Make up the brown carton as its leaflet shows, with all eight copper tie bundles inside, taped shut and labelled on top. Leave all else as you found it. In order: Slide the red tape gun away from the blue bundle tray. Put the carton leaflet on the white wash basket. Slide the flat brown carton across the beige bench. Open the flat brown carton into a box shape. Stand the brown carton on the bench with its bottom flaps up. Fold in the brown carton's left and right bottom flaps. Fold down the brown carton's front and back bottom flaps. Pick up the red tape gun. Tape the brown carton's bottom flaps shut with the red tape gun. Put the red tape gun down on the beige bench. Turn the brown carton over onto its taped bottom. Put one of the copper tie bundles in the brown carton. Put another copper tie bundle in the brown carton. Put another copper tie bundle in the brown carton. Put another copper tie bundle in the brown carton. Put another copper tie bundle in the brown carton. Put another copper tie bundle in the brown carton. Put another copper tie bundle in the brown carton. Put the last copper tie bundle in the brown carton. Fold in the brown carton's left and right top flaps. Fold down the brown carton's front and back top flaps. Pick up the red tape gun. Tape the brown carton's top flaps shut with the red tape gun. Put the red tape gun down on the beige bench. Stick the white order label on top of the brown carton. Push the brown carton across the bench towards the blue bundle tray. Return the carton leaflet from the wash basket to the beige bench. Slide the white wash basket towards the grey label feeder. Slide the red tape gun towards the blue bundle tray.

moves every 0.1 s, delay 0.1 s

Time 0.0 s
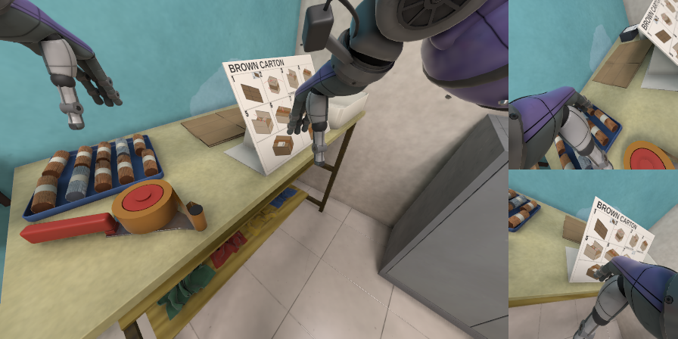C537 R524538322500600500482500598096t515488623i521606624m504606625r487607622e599517288 L433524324500600500519500402096t515512623i521394624m504394625r487393622e391511252

hold
R500498500 L500498500
R500494500e498500502 L500494500e501501504
R500489499e497497503 L500488499e502500506
R500484500e497492502 L500484499e503495506
R500480500e497487501 L500480500e504489504
R500474500e496484501 L500475500e505487505
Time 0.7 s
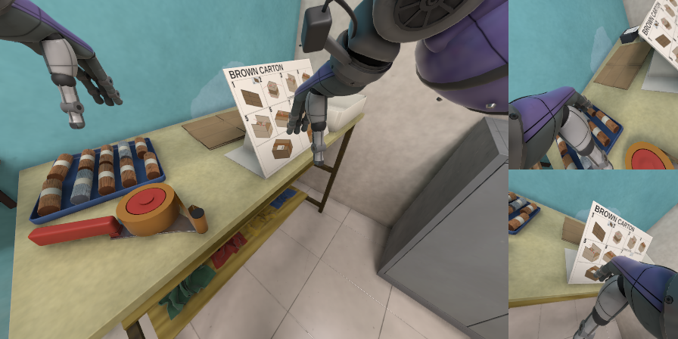C537 R523539323500600500482500598096t515488623i521606624m504606625r487607622e598519289 L433524324500600500518500402096t515512623i521394624m504394625r487393622e391515255

R500474499501500500500e496483501 L500473500501500500500e506485505
R500475500e497483500 L500475500e505485504
R500480500e498485500 L500480500e504486503
R500480500e498483500 L500480500e504484502
R500479500e498482499 L501479500e504482502
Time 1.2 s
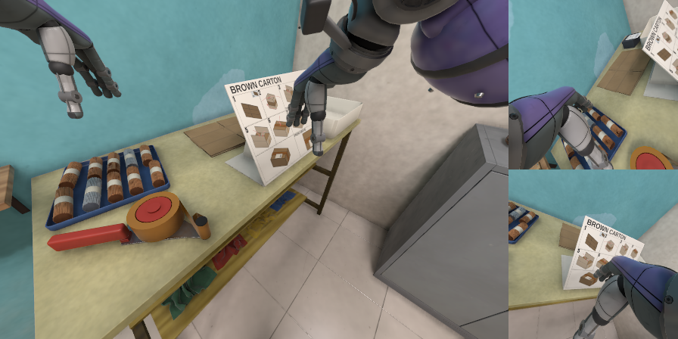C537 R523535325500600501482499598096t515488623i521606624m504606625r487607622e595520292 L432520327500600501519501402096t515512623i521394624m504394625r487393622e394517260

R500478500e498482499 L500479500e503483501
R500480500e498482499 L500480500e503484501
R500481500e499482498 L500480500e503483501
R500480500e499482498 L500480499e503483501
R500480500e499482498 L500480499e503484501
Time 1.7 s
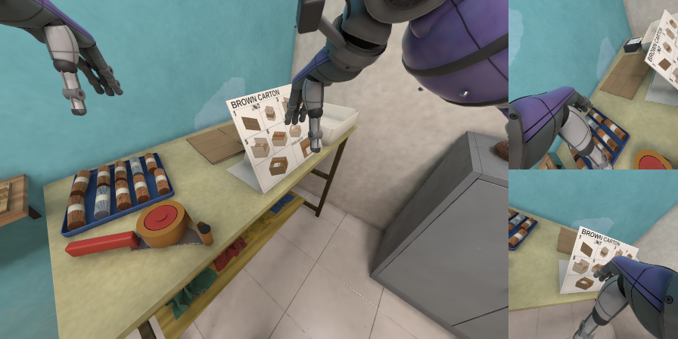C537 R523535327500600501482499598096t515488623i521606624m504606625r487607622e594521293 L432520329500600501519501402096t515512623i521394624m504394625r487393622e395518262

R500480500e499481498 L500479500e503482500
R500479499e499480497 L500479500e503481500
R500476499e499478497 L500476500e504479500
R500478500e499480497 L500479500e503481500
R500479500e499480497 L500479500e504482499
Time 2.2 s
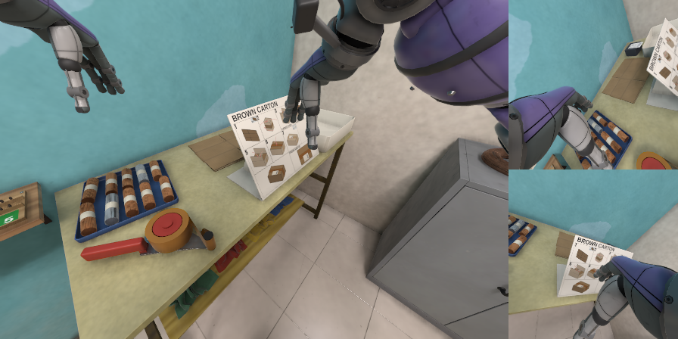C537 R522535329500600501482499598096t515488623i521606624m504606625r487607622e593521295 L432520331500600501519501402096t515512623i521394624m504394625r487393622e396519265

R500479500e500479496 L500479500e504481498
R500477500e500477495 L500477499e504479497
R500477500e500476494 L500477499e504478497
R500481500e500480494 L500481500e504483497
R500483500e500481493 L500483501e505484497
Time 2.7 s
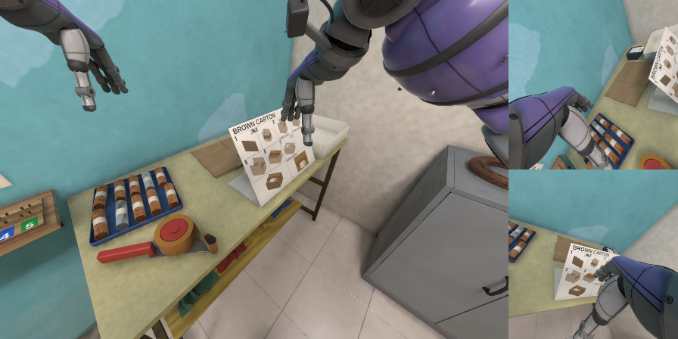C537 R521536334500600501482499598096t515488623i521606624m504606625r487607622e592523297 L431520335500600501519501402096t515512623i521394624m504394625r487393622e397522269

R500483501e501479491 L501483501e506482495
R500489501e501482491 L500489501e505486495
R500495501e500490494 L500495502e505494498
R500501501499500500500 L499502502499500500500e504502502
hold
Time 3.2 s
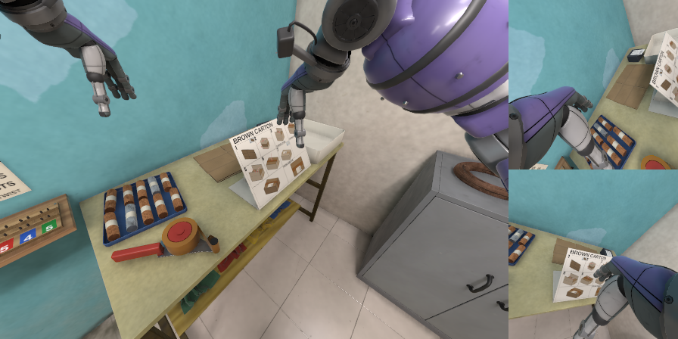C537 R520541341500600501482499598096t515488623i521606624m504606625r487607622e591526300 L430526342500600501519501402096t515512623i521394624m504394625r487393622e399527273

hold
L500496499
R500498499
L500501497500502500500t500498501i500502501m500503500r500503500
L496513481500512500500t500492501i500508501m500508500r500509500e479507479
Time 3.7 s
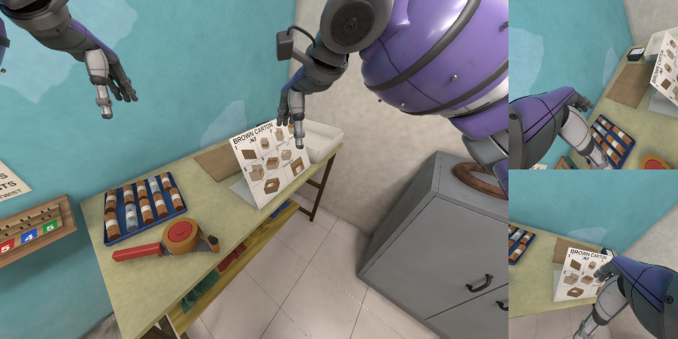C537 R520541341500600500482500598096t515488623i521606624m504606625r487607622e591527300 L430527343500600500519500402096t515512623i521394624m504394625r487393622e399528274

L492526462500524500500t500489501i500511501m500512500r500512500e464519461
L489533450500531500500t500487500i500513500m500512500r500512500e460527449
L490534449500532500500t500488500i500511500m500512500r500512500
L491534450500532500500t500488500i500511500m500512500r500512500
L491536451499532499500t500487500i500512500m500512500r500512500
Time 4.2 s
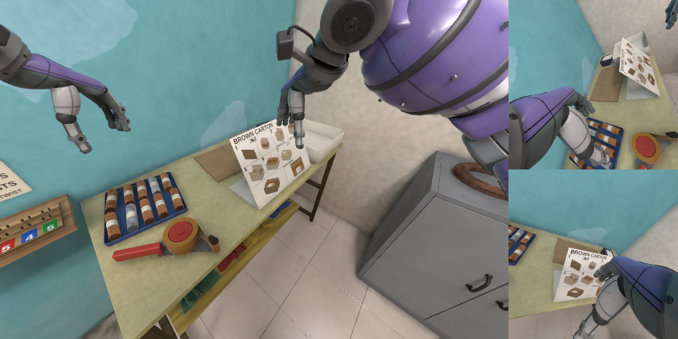C537 R520541341500600500482500598096t515488623i521606624m504606625r487607622e591527300 L426539325500600501480500402071t515496624i521411625m504409625r488409622e385537256

L490535449499533499500t500494500i500504500m500505500r500505500e481515441
L489534450499532499500t500496500i500505500m500505500r500505500e486505441
L490535450499532500500i500502500m500501500e489492437
L490535450500532500500t500487498i500509499m500504499
L491535452500533500500t499500500i500501500m500501500
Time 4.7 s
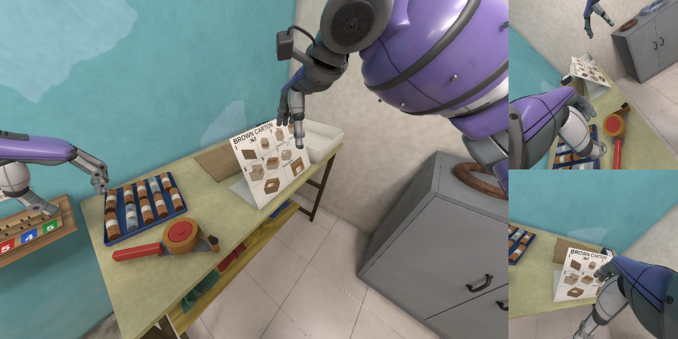C537 R520541341500600500482500598096t515488623i521606624m504606625r487607622e591527300 L421557300500600500431500428049t515486624i521421626m504421625r488421622e376542225

L491534456499533499500t500490498i500506499m500505499
L491534467499533499500t500505501i500497501m500500501
L492532480500533500500i500497500
L493531497500534500500
L495529511499534500500t500502500i500499500
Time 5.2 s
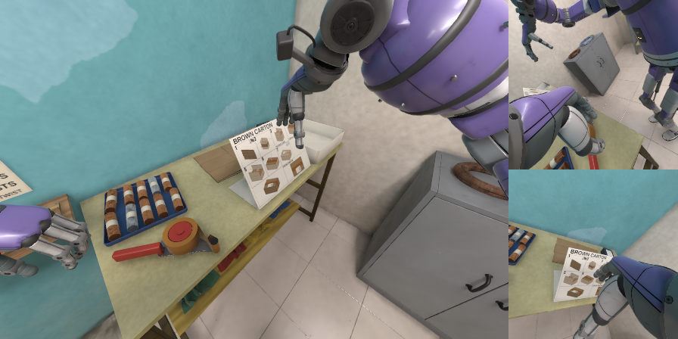C537 R520541341500600500482500598096t515488623i521606624m504606625r487607622e591527300 L417574281500600500403500477043t515482624i521424626m504423626r488422622e375532209

L496528522499535500500e506552557
L496527529500534501500e513543561
L497526532500535501500e518534562
L497527531500535501500e519520557
R500500500 L497527531500535501500e519506553
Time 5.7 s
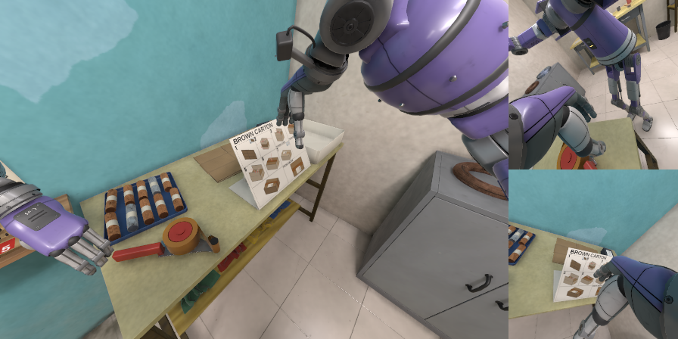C537 R520542341500600500482500598096t515488623i521606624m504606625r487607622e591527300 L414589291501600500407501537046t515484624i521423626m504423626r488422622e379554234

L497526531501534501500e519496550
L497525532501535501500e522492548
L496526531501535502500e524489546
L496526531501535502500e527487544
L496524529501532501500e527489539
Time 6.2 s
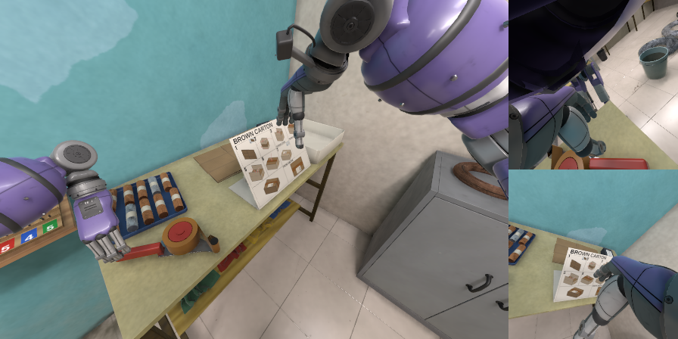C537 R520541341500600500482500598096t515488623i521606624m504606625r487607622e591527300 L413602307501600499445501584046t515484624i521423626m504423626r488422622e390554260

L497515520501521501500
L498505509501509501500
L499500501
hold
L500502500
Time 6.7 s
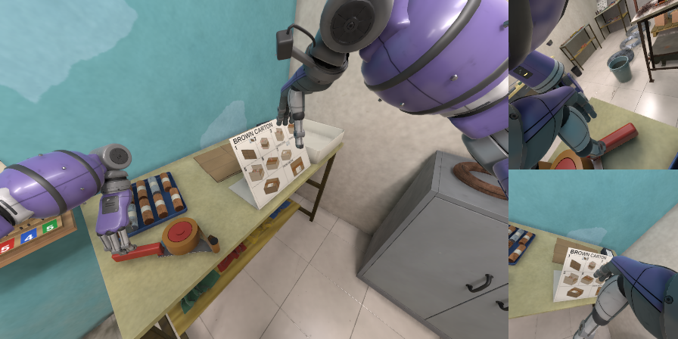C537 R520541341500600500482500598096t515488623i521606624m504606625r487607622e591527300 L412609315500600500474500597046t515484624i521423626m504423626r488422622e398551270

L500514501500501500500e502499502
L499527501e505500505
L499532500500502500500e506502506
L499529500e507506504
L499526500
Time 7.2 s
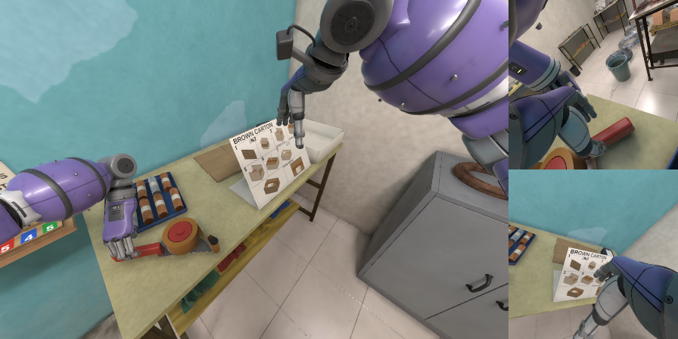C537 R520541341500600500482500598096t515488623i521606624m504606625r487607622e591527300 L411618315500600500475500597046t515484624i521423626m504423626r488422622e399551272

L499524500500501500500
L499521500
L500517500
L500510500
hold
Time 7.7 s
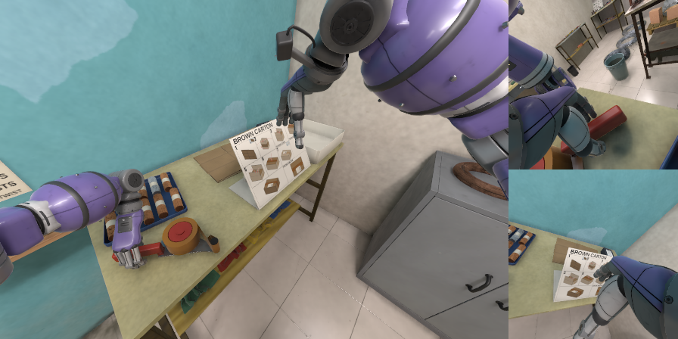C537 R520541341500600500482500598096t515488623i521606624m504606625r487607622e591527300 L411630315500600499477501597046t515484624i521423626m504423626r488422622e403556273

hold
hold
Lt500495500i500505500m500506500r500505500
hold
Lt500495500i500506500m500506499r500505500
Lt500496500i500506500m500506500r500505500
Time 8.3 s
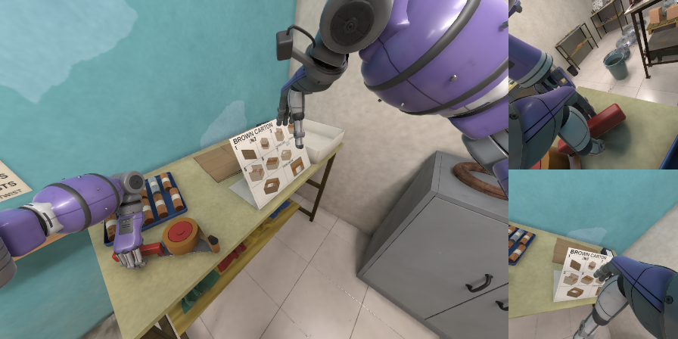C537 R520541341500600500482500598096t515488623i521606624m504606625r487607622e591527300 L411631315500600500477500597041t515481624i521426626m504426626r488425622e403557274

Lt500496500i500506500m500506500r500505500
Lt500496500i500506500m500505500r500505500
Lt500496500i500506500m500506500r500505500
Lt500496500i500506500m500506500r500505500
Lt500495500i500506500m500506500r500505500
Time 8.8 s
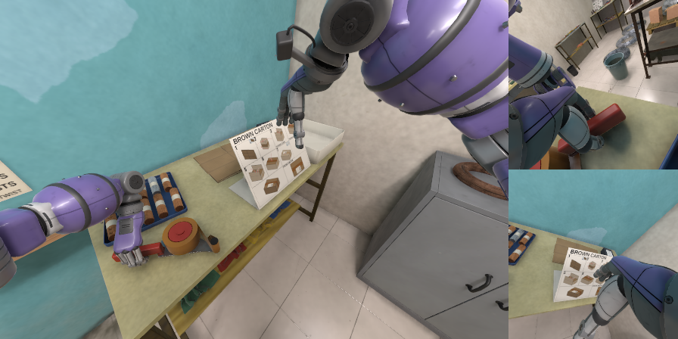C537 R520541341500600500482500598096t515488623i521606624m504606625r487607622e591527300 L411630315500600500477500597024t515475624i521436626m504436626r488433622e403557274

Lt500495500i500506500m500506500r500505500
Lt500496499i500503499m500502499r500508500
Lt501487497i500506498m500503498
Lt502479494i499509496m500504497r500503499
Lt502478493i499510496m500505497r500504498
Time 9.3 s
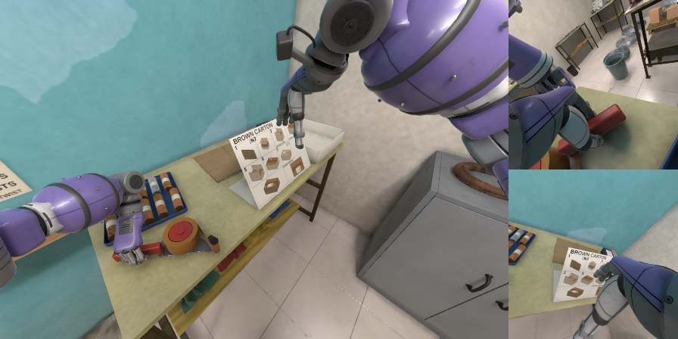C537 R520541341500600500482500598096t515488623i521606624m504606625r487607622e591527300 L411630315500600500477500597018t515474625i521441626m504440626r487441623e403557274

Lt502477493i499512496m500507498
hold
hold
Lm501507497
hold
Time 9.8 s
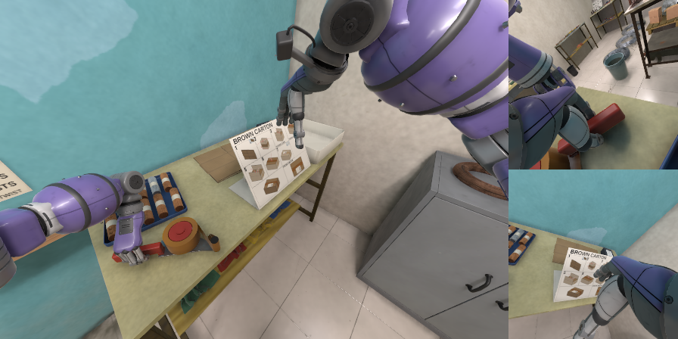C537 R520541341500600500482500598096t515488623i521606624m504606625r487607622e591527300 L411630315500600500477500597017t515472625i520441626m504440626r487441622e403557274

hold
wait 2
L504500496501496500500
L511500489501488500500
L518500483500482500500
L521499481499481500500
